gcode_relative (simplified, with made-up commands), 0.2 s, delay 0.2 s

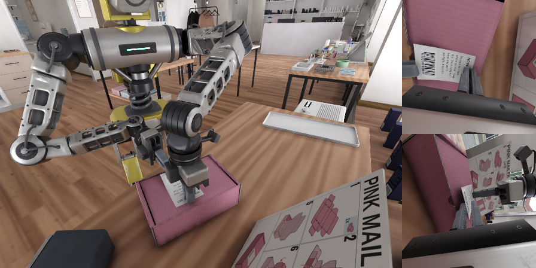R 393 -28 876, 94 21 -27, 27 1 96, 12. L 502 -19 870, 0 0 -100, 100 3 0, 4. Base. Camera 787 -127 1231, -76 39 -52, 47 88 -3

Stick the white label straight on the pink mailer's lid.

T1 G91 G1 X-15.0 Y-26.4 Z2.5
T2 G91 G1 X-14.7 Y-0.9 Z10.1 A0.0 B0.0 C0.0 S6.9
